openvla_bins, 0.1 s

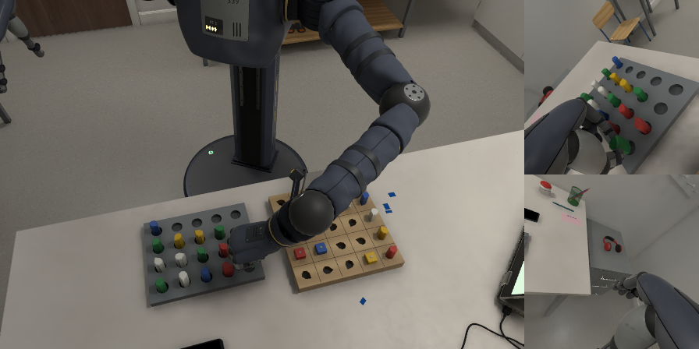R -477 -209 757, -1 63 78, -30 74 -60, 96, tips 15 -12 123, 21 106 124, 4 106 125, -13 107 122, -28 104 102. L -25 168 786, -1 63 78, 100 5 -3, 5, tips 15 -32 124, 16 -58 125, 6 -44 72, -10 -40 63, -21 -39 57. Camera 1526, 1 -63 -78

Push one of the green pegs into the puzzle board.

128 128 128 128 128 128 255 128 128 128 128 128 128 128 128 128 128 128 128 128 128 128 136 117 124 128 123 122 0 128 128 128 128 128 128 128 128 127 128 128 127 128 128 127
